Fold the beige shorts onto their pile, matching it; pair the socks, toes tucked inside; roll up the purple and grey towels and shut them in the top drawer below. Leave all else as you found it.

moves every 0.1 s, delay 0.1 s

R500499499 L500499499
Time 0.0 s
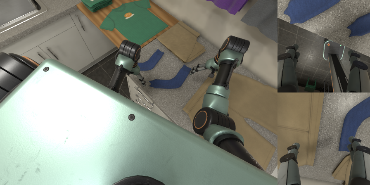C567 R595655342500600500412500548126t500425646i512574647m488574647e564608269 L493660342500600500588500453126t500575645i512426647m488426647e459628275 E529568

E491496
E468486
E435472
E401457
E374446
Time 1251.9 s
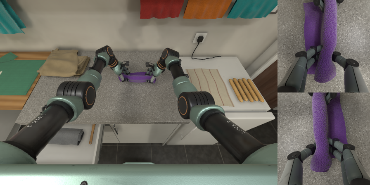C555 R517659391456589511502489599014t500480645i512512646m488510646e552598305 L482659393544589509498511401012t500520646i512491648m488491647e451592308 E500556

R502481493502500502500 L500481492503501497500
R502481493503500502500 L500482491
R501483493503499502500 L500482491502500498500
R501483492502499502500 L500482490502500498500
R502482491502499502500 L500483489502500498500
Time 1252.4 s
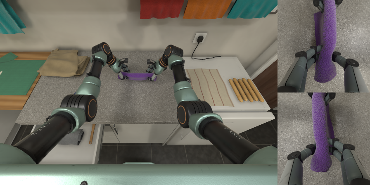C555 R517649388452587515502485599014t500480645i512512646m488510646e552604300 L483649389548587512498515401012t500520646i512491648m488491647e451601302 E500556

R502483490502499502500 L500483489502500498500
R502484489502498502500 L500484488502500498500
R502486488502498502500 L500485487502500498500
R502486488 L501486486502500498500
R501487487501499501500 L501487485501499498500
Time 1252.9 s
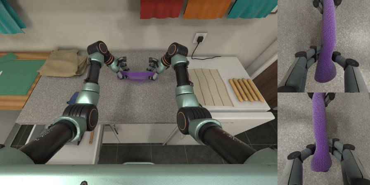C555 R518642384449585516501482598014t500480645i512512647m488510646e552609295 L483642385550585515499518402012t500520646i512491648m488491647e451608296 E500556

R501487487502498502500 L500487484501499498500
R501488486m500492497 L500487485
R502489488501499501500t500509497 L500489487501500499500
R501491491501499501500 L500492490501500499500
R501494494 L500495493501500499500
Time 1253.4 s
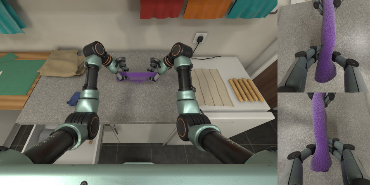C555 R518637378447583517500480598014t500480645i512512647m488510646e552612292 L483636378552583518501520402012t500520646i512491648m488491647e451612291 E500556

hold
hold
hold
hold
hold
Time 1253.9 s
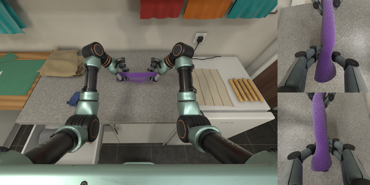C555 R518636377447583517499479598014t500480645i512512646m488510646e553613291 L484636377553583518501521402012t500519646i512491648m488491647e452612291 E500556

hold
hold
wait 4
B498503500
B491511500
B481523500
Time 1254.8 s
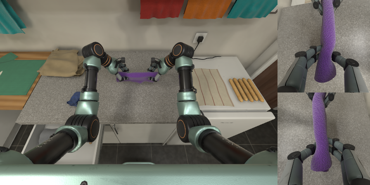C555 R518636377447583517499480598014t500480645i512512647m488510646e551612290 L483636377552583518501520402012t500520646i512491648m488491647e450612290 E500556

B471534500
B465541501
B465542501
B470535500
B479525500
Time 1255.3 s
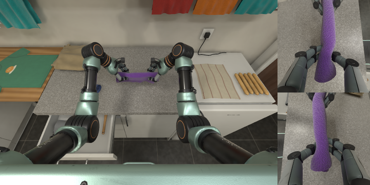C554 R519635378447583518499479598013t500480645i512512646m488510646e555613293 L484635378553583519501521402012t500519646i512491648m488491647e454613293 E500556

B489513500
B497506500
B496507500
B491516500
B485526500
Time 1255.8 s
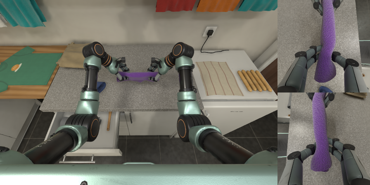C555 R518637377446583517499480598013t500480645i512512646m488510646e550612289 L483636377552583518501520402012t500519646i512491648m488491647e449612289 E500556

B480535500
B476541500
B473548500
B470553500
B469556499
